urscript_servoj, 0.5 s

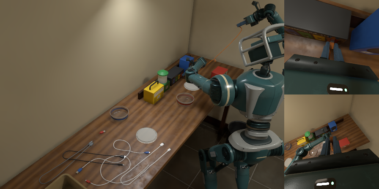R joints 116 28 -53 93 -97 97 39, 467 -71 532, 68 38 -62, 48 -88 -1, 11. L joints 75 11 -82 50 -145 81 87, 689 191 47, 47 45 -76, 68 -73 -1, 15. Torso joints 340. Base. Camera -979 845 1087, 80 -14 -58, -17 -98 0
servoj([2.0178, 0.4844, -0.9219, 1.6173, -1.6930, 1.6992, 0.6837]) # right
rq_move(230) # right
servoj([1.3118, 0.1931, -1.4343, 0.8760, -2.5298, 1.4170, 1.5188]) # left
rq_move(221) # left
set_torso([0.340])
set_base([0.000, 0.000, 0.0000])

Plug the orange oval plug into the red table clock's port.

servoj([2.0165, 0.4811, -0.9245, 1.6115, -1.6949, 1.6975, 0.6806]) # right
rq_move(255) # right
servoj([1.3168, 0.1769, -1.4331, 0.7929, -2.5313, 1.3633, 1.4799]) # left
rq_move(254) # left
set_base([0.000, 0.000, -0.0003])
